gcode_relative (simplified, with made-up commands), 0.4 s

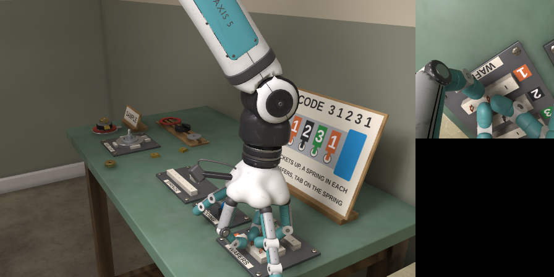R 570 -249 21, -10 1 -99, 99 -12 -10, 13, tips 0 -14 133, 113 -37 129, 9 12 133, -9 12 133, -113 -37 129. Base. Camera 173 -657 426, 57 74 -36, 80 -61 0

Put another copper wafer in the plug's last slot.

G91 G1 X0.0 Y0.0 Z0.0 A0.0 B0.0 C0.0 S5.9
M100 (thumb) 0.0 2.1 -1.6
M100 (middle) -1.1 -1.5 -1.4
M100 (ring) 1.1 -2.0 -1.4
M100 (little) 1.6 0.4 1.3
